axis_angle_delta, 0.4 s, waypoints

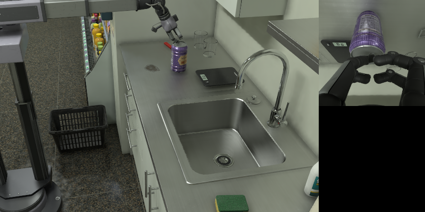R 3 966 164, -2 46 -89, -100 -5 0, 0, tips 0 1 146, 18 11 108, -18 11 109, -18 -11 109. Camera 1666 503 908, -81 18 -56, 21 98 1

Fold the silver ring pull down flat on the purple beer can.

position: 0.0 0.1 -0.2; rotation: -0.98 -0.10 0.16 0.7; thumb: 0.0 -0.2 0.1; index: 0.0 0.1 0.1; middle: 0.0 0.0 0.0; ring: 0.0 0.0 0.0
